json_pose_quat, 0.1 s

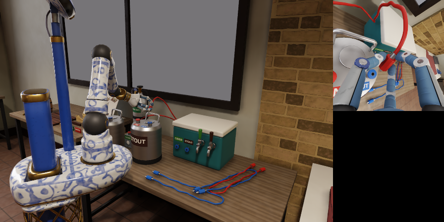R 450 335 376, 88 -9 -46, 7 -94 32, 22, tips 0 -13 150, 16 14 148, -15 17 147. Base. Camera -76 -1045 752, 41 87 -26, 91 -42 1
{"arm": {"position": [0.450, 0.335, 0.376], "rotation": [0.122, 0.846, 0.114, 0.506], "gripper": 0.022, "thumb": [0.000, -0.013, 0.150], "index": [0.016, 0.014, 0.148], "middle": [-0.015, 0.017, 0.147]}, "base": [0.000, 0.000, 0.000]}

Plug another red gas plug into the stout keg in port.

{"arm": {"position": [0.405, 0.372, 0.383], "rotation": [0.091, 0.780, 0.065, 0.616], "gripper": 0.019, "thumb": [0.000, 0.023, 0.124], "index": [0.014, -0.009, 0.141], "middle": [-0.009, -0.010, 0.139]}}
